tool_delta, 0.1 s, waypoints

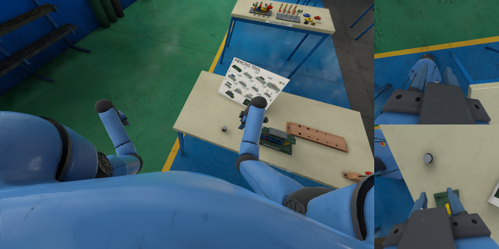R 368 739 398, 0 100 0, 39 0 92, 52. L -413 731 371, 0 100 0, 65 0 76, 44. Base. Camera 875, 0 88 47, 100 0 0

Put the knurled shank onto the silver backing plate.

R549493525500500499500 L501500500500500501500 B500500500
